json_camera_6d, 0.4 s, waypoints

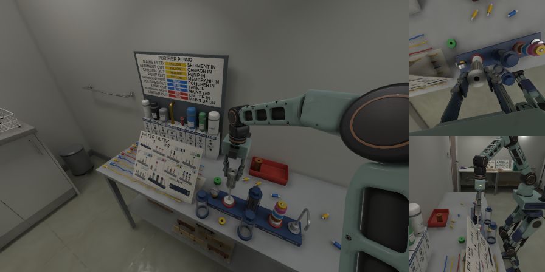R 123 165 665, 0 83 55, 90 24 -37, 41. Base. Camera 740, 0 -84 -55
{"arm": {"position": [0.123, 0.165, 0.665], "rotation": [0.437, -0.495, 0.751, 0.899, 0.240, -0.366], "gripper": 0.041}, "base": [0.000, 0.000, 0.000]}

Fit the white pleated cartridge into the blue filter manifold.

{"arm": {"position": [0.123, 0.208, 0.693], "rotation": [0.437, -0.497, 0.750, 0.899, 0.244, -0.363], "gripper": 0.027}, "base": [0.000, 0.000, 0.000]}
